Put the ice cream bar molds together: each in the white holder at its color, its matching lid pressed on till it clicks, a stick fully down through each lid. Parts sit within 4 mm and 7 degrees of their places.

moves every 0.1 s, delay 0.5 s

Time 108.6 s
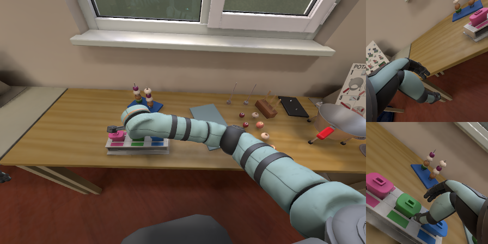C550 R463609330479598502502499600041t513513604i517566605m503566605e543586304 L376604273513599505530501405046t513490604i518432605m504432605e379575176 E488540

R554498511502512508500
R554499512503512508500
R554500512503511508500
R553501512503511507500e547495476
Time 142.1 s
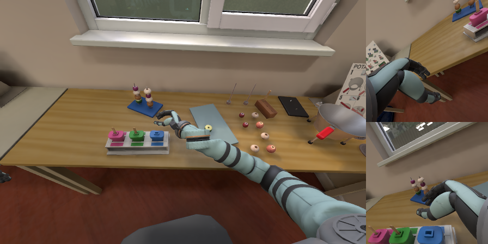C550 R484601338410539522523500597018t513524605i517555605m504555605e582610279 L375605273513599505530501405046t513490604i518432605m504432605e379576176 E488540

R550501516500511500500e522495485
R550501516500512500500e520494486
R549500517501512501500e517494487
R549500517501512501500e515494487
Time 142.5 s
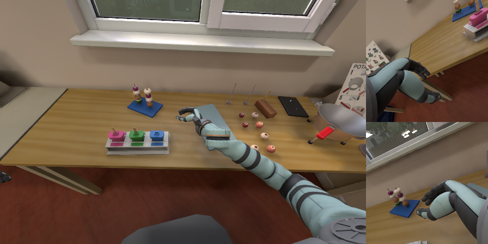C550 R503601345415538536538499592018t513524605i517555605m504555605e591609274 L375605273513599505530501405046t513490604i518432605m504432605e378576176 E488540

R549501517501512500500e513495488
R550501517501512500500e511495490
R549501516501512500500e509496491
R550501517501512500500e508496493
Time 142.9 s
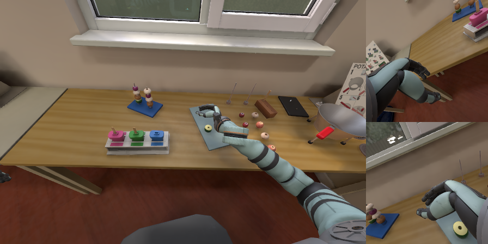C550 R528602354423537551555499584018t513524605i517555605m504555605e603605265 L375604273513599505530501405046t513490604i518432605m504432605e378576176 E488540

R549501517500512500500e506496495
R549501517500513500500e504496497
R549501517501513500500e503497499
R549501517501512500500e503498501
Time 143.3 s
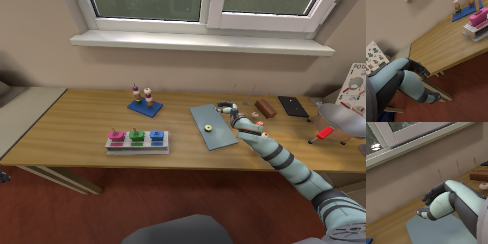C550 R550603362433536564568498573018t513524605i517555605m504555605e609602260 L375604273513599505530501405046t513490604i518432605m504432605e378576176 E488540

R549501517501512500500e501498503
R549500517501512500500e500497505
R549500517500512500500e499497507
R548500517500512500500e498497510
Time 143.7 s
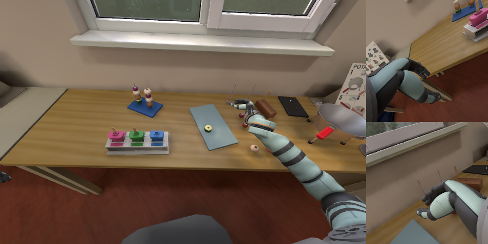C550 R569604369444536574579498561018t513524605i517555605m504555605e611601259 L375605273513599505530501405046t513490604i518432605m504432605e378576176 E488540

R548501517501512499500e497497512
R548501517501512499500e495497514
R546501516500511500500e494496516
R542500515500510500500e494495517
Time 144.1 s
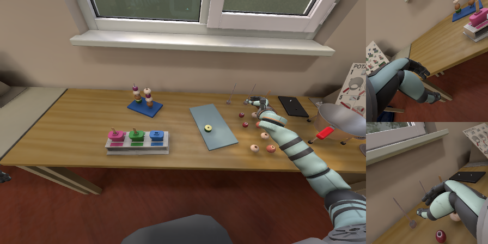C550 R594605378459535584589498545018t513524605i517555605m504555605e613598260 L375604273513599505530501405046t513490604i518432605m504432605e378576176 E488540

R535500513501509500500e494496517
R526499509501507500500
R515499505500505499500
R506499502
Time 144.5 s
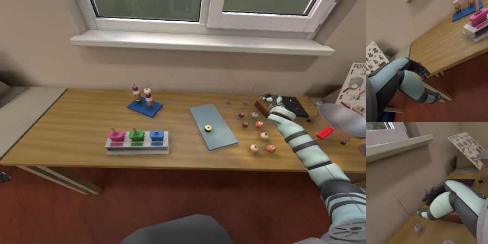C550 R613606385472534590595497531018t513524605i517555605m504555605e612597264 L375604273513599505530501405046t513490604i518432605m504432605e378576176 E488540

hold
hold
hold
hold
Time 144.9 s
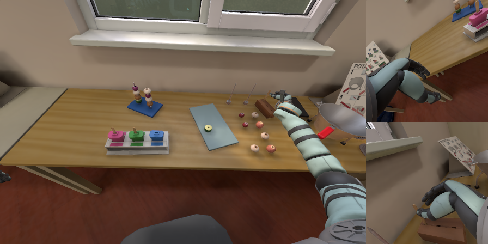C550 R628606389482534592598497520018t513524605i517555605m504555605e610594270 L375604273513599505530501405046t513490604i518432605m504432605e378576176 E488540

R499498499
R498498499
hold
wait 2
R499501505
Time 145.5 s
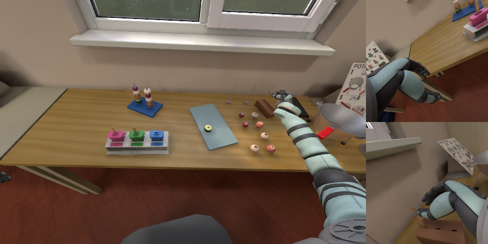C550 R628606390484534593598496519018t513524605i517555605m504555605e609594272 L375604273513599505530501405046t513490604i518432605m504432605e378575176 E488540

R498504510
R497506513
R496506513
R497505511
R498503507
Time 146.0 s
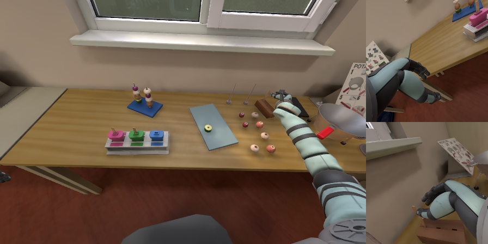C550 R628606390484534593598496519018t513524605i517555605m504555605e609595273 L375604273513599505530501405046t513490604i518432605m504432605e378576176 E488540

R499500503
hold
hold
R500499499
